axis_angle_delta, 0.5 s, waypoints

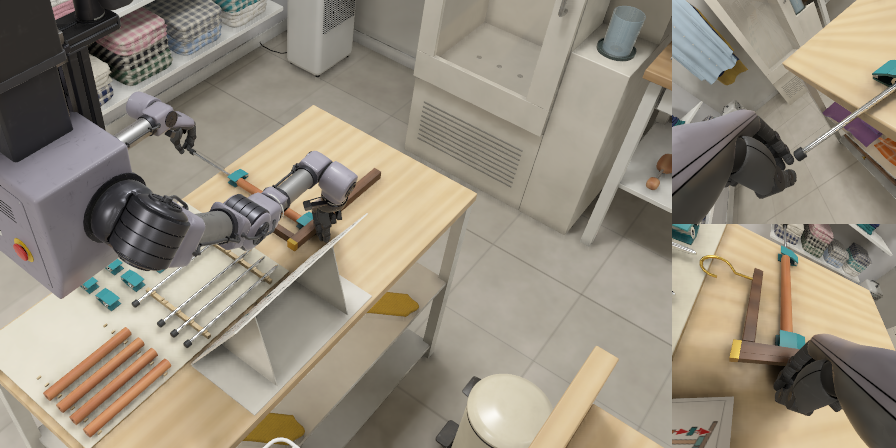R 604 -151 823, -18 -30 -94, 48 81 -35, 0, tips 13 42 124, 21 52 125, 5 51 125, -12 41 60, -27 38 55. L 615 371 816, 0 0 -100, -100 1 0, 6, tips 15 -35 124, 21 -56 125, 5 -55 125, -11 -40 65, -27 -38 60. Base. Camera -431 -908 2231, 56 39 -73, 62 -78 5

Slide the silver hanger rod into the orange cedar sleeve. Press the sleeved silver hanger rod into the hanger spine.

right position: 0.0 0.8 -0.3; rotation: 0.33 -0.90 0.27 0.2; thumb: 0.0 0.3 -0.1; index: 0.0 -0.1 -0.1; middle: 0.0 -0.1 -0.1; ring: 0.0 0.0 0.1; little: 0.0 0.0 0.0
left position: -0.1 -7.3 0.1; gripper: 0.0; thumb: 0.0 -0.8 0.0; index: 0.0 0.5 0.0; middle: 0.0 0.5 0.0; ring: 0.0 0.0 0.0; little: 0.0 0.0 0.0
